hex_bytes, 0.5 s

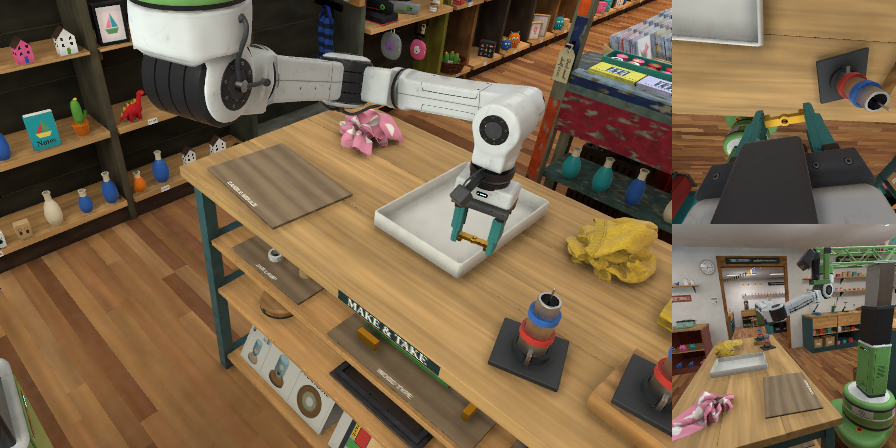R 263 574 718, -1 100 0, 84 0 -54, 53. Base. Camera 757, 2 61 79, 100 -4 0

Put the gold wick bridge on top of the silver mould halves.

709DB86F380080273F7D6800800800
